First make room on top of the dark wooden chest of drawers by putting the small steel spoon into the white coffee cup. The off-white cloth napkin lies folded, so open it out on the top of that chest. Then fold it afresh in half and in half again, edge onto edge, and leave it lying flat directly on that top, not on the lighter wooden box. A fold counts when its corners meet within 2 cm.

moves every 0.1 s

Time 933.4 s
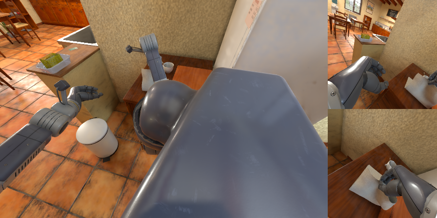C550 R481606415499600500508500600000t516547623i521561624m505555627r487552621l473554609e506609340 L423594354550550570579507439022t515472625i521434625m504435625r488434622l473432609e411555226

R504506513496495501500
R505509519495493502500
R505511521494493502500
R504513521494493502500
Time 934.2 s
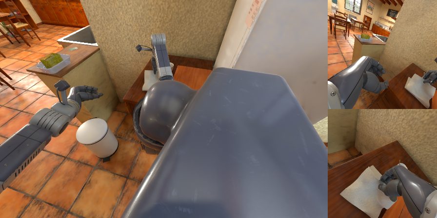C550 R484617430497598482490518598000t516547623i521561624m505555627r487552621l473554609e507599348 L423594354550550570579507439022t515472625i521434625m504435625r488434622l473432609e411556225

R502508508499498501500
R502504504500498500500
hold
R501499499500500500500
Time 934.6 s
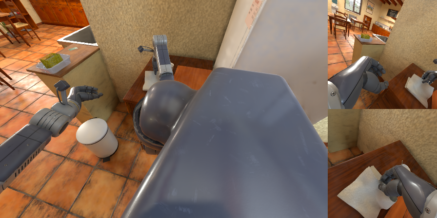C550 R484620433497598480487519597000t516547623i521561624m505555627r487552621l473554609e506597349 L423594354550550570579507439022t515472625i521434625m504435625r488434622l473432609e411556225

hold
hold
R501500500
R501500503500501500500
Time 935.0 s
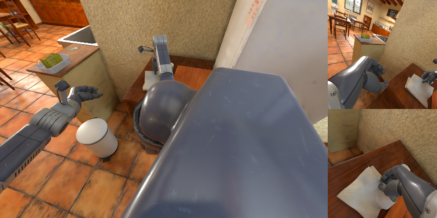C550 R484620434497598480487519597000t516547623i521561624m505555627r487552621l473554609e506596349 L423594354550550570579507439022t515472625i521434625m504435625r488434622l473432609e411556226

R501501506
R502503509499501500500
R502506510
R502507509
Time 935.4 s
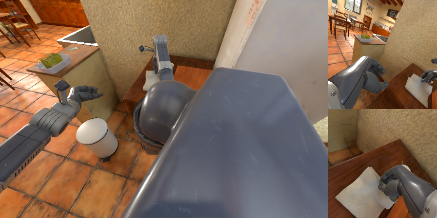C550 R485623438497598479488521597000t516547623i521561624m505555627r487552621l473554609e505592351 L423594354550550570579507439022t515472625i521434625m504435625r488434622l473432609e411556225

R502507506
R502506504
R502504502
R501501501
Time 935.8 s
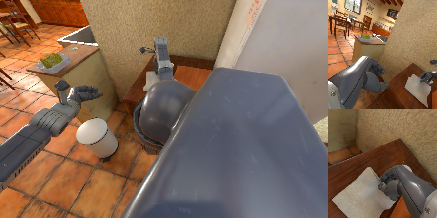C550 R485625441497598479488521597000t516547623i521561624m505555627r487552621l473554609e505591352 L423594354550550570579507439022t515472625i521434625m504435625r488434622l473432609e411556225

hold
R501499499
hold
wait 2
R501501499
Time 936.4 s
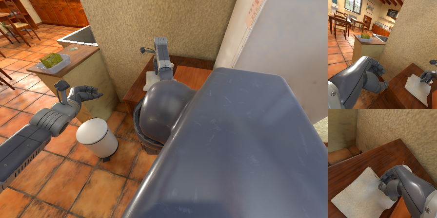C550 R485625441497598479489521597000t516547623i521561624m505555627r487552621l473554609e505590352 L423594354550550570579507439022t515472625i521434625m504435625r488434622l473432609e411556225

R501503500
R501507501500501499500
R501509502
R501512503
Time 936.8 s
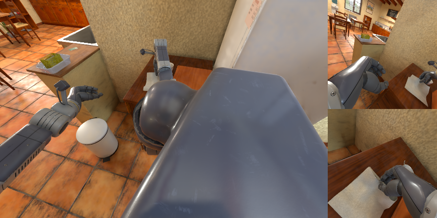C550 R486629442498598479490521597000t516547623i521561624m505555627r487552621l473554609e504590353 L423594354550550570579507439022t515472625i521434625m504435625r488434622l473432609e411556225

R501512503
R502512503500500501500
R502512502
R501511501501500501500
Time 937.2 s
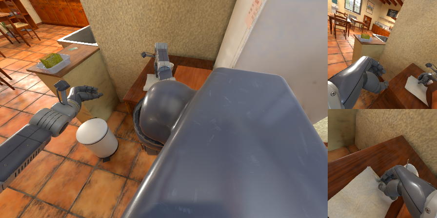C550 R486635444497598478489521597000t516547623i521561625m505555627r487552621l473554609e503589353 L423594354550550570579507439022t515472625i521434625m504435625r488434622l473432609e411556225

R501508500501500501500
R501506500
R501503499
R501501498
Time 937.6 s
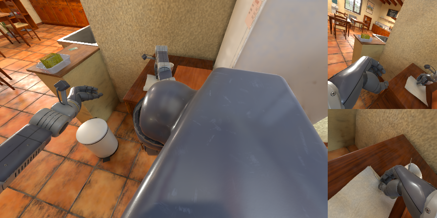C550 R486638445496598479489521597000t516547623i521561625m505555627r487552621l473554609e503589353 L423594354550550570579507439022t515472625i521434625m504435625r488434622l473432609e411556225

hold
hold
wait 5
Rt502520490i499490496m500491495r500501501l500502500
R500498499t500503497i499497499m499500498r500508501l499508501
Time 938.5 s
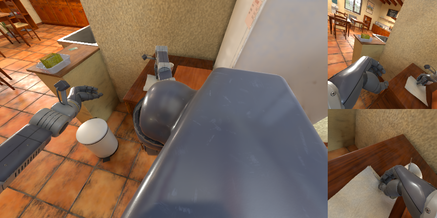C550 R486638445496598479489520597000t517547623i521561625m505555626r487553621l473554609e503589353 L423594354550550570579507439022t515472625i521434625m504435625r488434622l473432609e411556225

R500498501502501500500t499484501i500505500m499510499r500512500l498513501
R500498503504501501500t498477502i500507501m500512499r500515500l501511500
R501499504505500501500t499477502i500508501m500513500r500509500l501510499
R501499504505500500500t499488501m500507500r500506500l501506499
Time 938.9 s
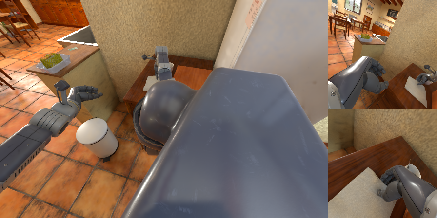C550 R486638447495599483490516598025t515528624i521568625m504567625r487568622l473568609e503590353 L423594354550550570579507439022t515472625i521434625m504435625r488434622l473432609e411556225

R501498505505501500500t500496500i500501500
R500497506505501500500
R500498505505501500500
R500499504505501500500
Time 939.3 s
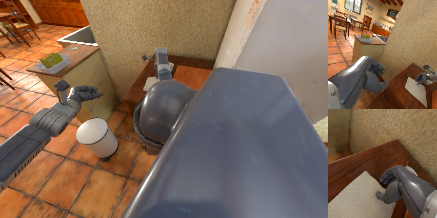C550 R486637450495599491491509599031t515524624i521569625m504570625r487570622l472572609e503591352 L423594354550550570579507439022t515472625i521434625m504435625r488434622l473432609e411556225

R501499504504501500500
R501498503504501500500
R500492501
R501486500
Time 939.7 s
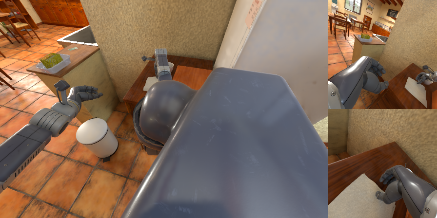C550 R486637452495600496492504600031t515524624i521569625m504570625r487570622l472572609e503592351 L423594354550550570579507439022t515472625i521434625m504435625r488434622l473432609e411556225

R501479497501500499500
R501478493501500498500
R501480491502500498500
R500482491502500498500
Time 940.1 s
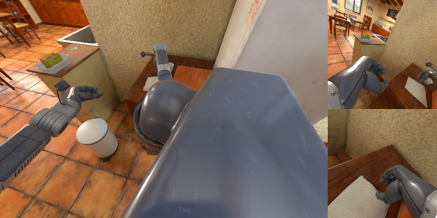C550 R486628451497600498493502600031t515524624i521569625m504570625r487570622l472572609e504594351 L423594354550550570579507439022t515472625i521434625m504435625r488434622l473432609e411556225

R500488492502499498500
R501492495
R501496497500500499500
hold
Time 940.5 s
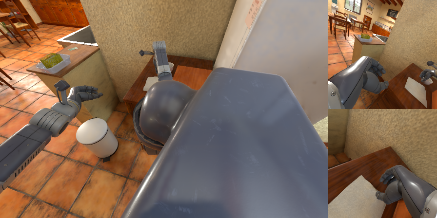C550 R486625449500600500492500600031t515524624i521569625m504570625r487570622l472572609e505595350 L423594354550550570579507439022t515472625i521434625m504435625r488434622l473432609e411556226

hold
hold
R503500496499502500500
R505502494498504498500
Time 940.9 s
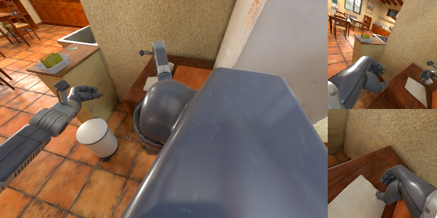C550 R486625449500600499494501600031t515524624i521569625m504570625r487570622l472572609e505595350 L423594354550550570579507439022t515472625i521434625m504435625r488434622l473432609e411556225

R509505490497506496500
R512507486496508495500
R514509484495510494500
R514510485495510494500e503503498
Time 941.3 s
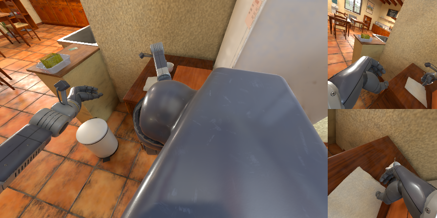C550 R492629443508599492507508599031t515524624i521569625m504570625r487570622l472572609e505598349 L423594354550550570579507439022t515472625i521434625m504435625r488434622l473432609e411556225

R510514489496507496500e503503498
R507517493498504498500
R505516496
R504514498
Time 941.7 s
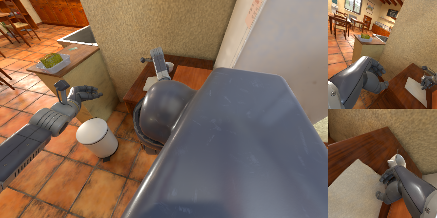C550 R494636441510599488513510599031t515524624i521569625m504570625r487570622l472572609e506600347 L423594354550550570579507439022t515472625i521434625m504435625r488434622l473432609e411555225

R504511498
R504508498
R503505499
R502503499
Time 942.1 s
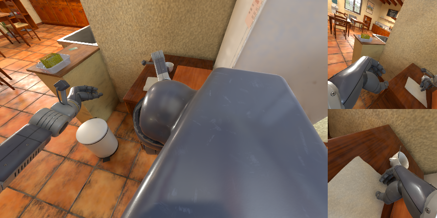C550 R496639441510599489513510599030t515524624i521568625m504570625r487570622l472572609e507602346 L423593354550550570579507439022t515472625i521434625m504435625r488434622l473432609e411555226

hold
R501500498i500501500
R501496498
R500491497
R498483496
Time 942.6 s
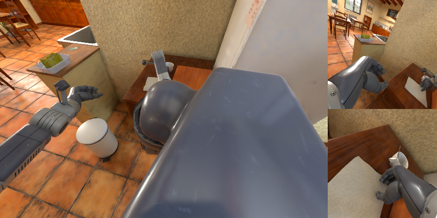C550 R496638440510599488513510599031t515524624i521569625m504570625r487570622l472572609e507602346 L423594354550550570579507439022t515472625i521434625m504435625r488434622l473432609e411555226

R496477494500498501500
R494480491502493502500
R492486488503488503500
R490491486503486504500
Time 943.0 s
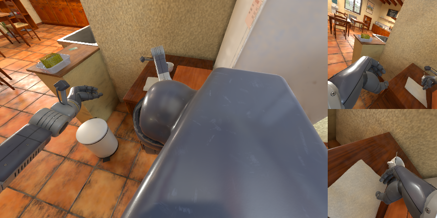C550 R493631437509599492503508600031t515524624i521569625m504570625r487570622l472572609e508604344 L423594354550550570579507439022t515472625i521434625m504435625r488434622l473432609e411555226

R488492484503485505500
R487496482503485504500
R486499482503485504500
R486500483502486504500
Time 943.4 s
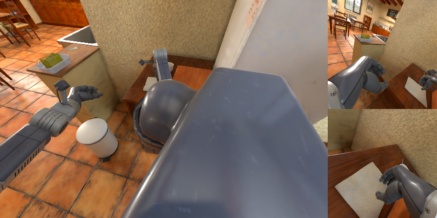C550 R486629431504600498480503598031t515524624i521569625m504570625r487570622l472572609e509610339 L423594354550550570579507439022t515472625i521434625m504435625r488434622l473432609e411555226

R488501485502489504500
R492501488501492503500
R496501492500495502500
R499500496500498501500
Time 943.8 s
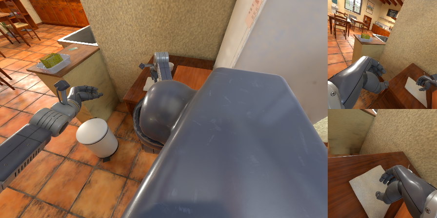C550 R482630426500600500467500594031t515524624i521569625m504570625r487570622l472572609e510614335 L423594354550550570579507439022t515472625i521434625m504435625r488434622l473432609e411555226

hold
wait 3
R500499499
R500499500
hold
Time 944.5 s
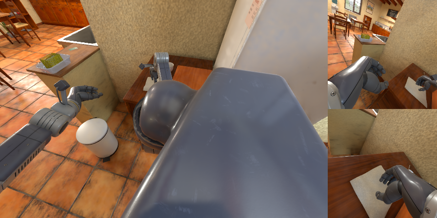C550 R482630426499600500467500594031t515524624i521569625m504570625r487570622l472572609e510614335 L423594354550550570579507439022t515472625i521434625m504435625r488434622l473432609e411555226

hold
hold
R501500498t500492500i500509500m500508500r500509500l500509500
R502503498t500490500i500510500m500510500r500510500
R502507498t500492500m500508500l500508500e503501498
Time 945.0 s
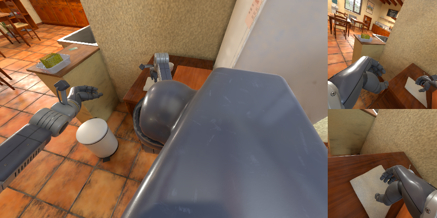C550 R482631426499600500467500594046t515516624i521578625m504578625r487578622l472580609e510614335 L423594354550550570579507439022t515472625i521434625m504435625r488434622l473432609e411555226

R502510499
R502512498
R502512498500500499500
R502510499
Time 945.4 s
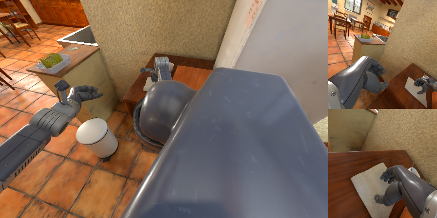C550 R483637426500600500467500594050t515515624i521579625m504579625r487580622l472581609e510615333 L423594354550550570579507439022t515472625i521434625m504435625r488434622l473432609e411556226

R501509499
R500508498
R500507498
R501504499
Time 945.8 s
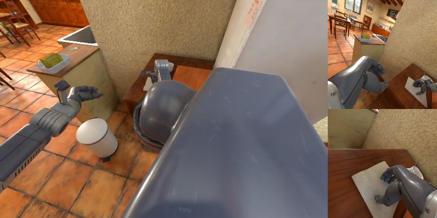C550 R483640426500600500467500594050t515515624i521579625m504579625r487580622l472581609e510617332 L423594354550550570579507439022t515472625i521434625m504435625r488434622l473432609e411556226

R501503499
hold
hold
R499503501
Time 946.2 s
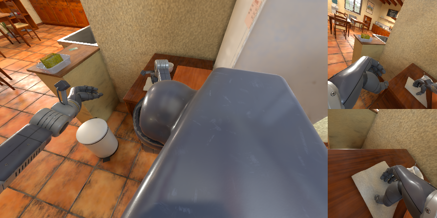C550 R483640427500600500467501594050t515514624i521579625m504579625r487580622l472581609e510616333 L423594355550550570579507439022t515472625i521434625m504435625r488434622l473432609e411556226

R498502504t501499500
R497502507
R496502509t501502500
R496501509
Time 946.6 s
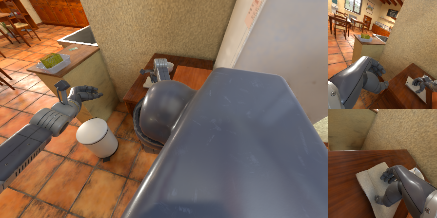C550 R481640430500600500467501594050t515513624i521578625m504578625r487580622l472581609e509614335 L423594355550550570579507439022t515472625i521434625m504435625r488434622l473432609e411556226

R497500508
R498500504t500502500
hold
hold
Ri500502501m500502501
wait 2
Ri500501500m500502500
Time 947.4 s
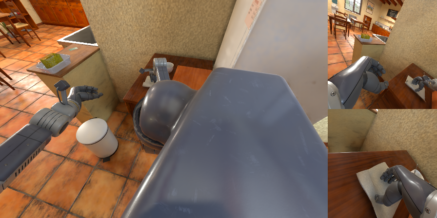C550 R480640432500600500467500594050t515515624i521579626m504579626r487580622l472581609e508613337 L423594355550550570579507439022t515472625i521434625m504435625r488434622l473432609e411555226

Rt500494500i500508499m500508500r500506500l500506500
R501502497t500493500i500509499m500510500
R502502496t500492500i500509499m501509500
R502501495i500502500m501507500
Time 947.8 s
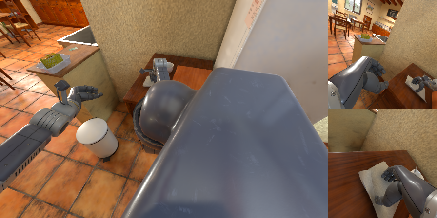C550 R480640432500600500467500594061t515511624i521588625m504586625r487585622l472587609e509613336 L423594355550550570579507439022t515472625i521434625m504435625r488434622l473432609e411555226

Rt500493500i500498500
hold
R501501497
Rt501494500m499501501
R501501498498501500500
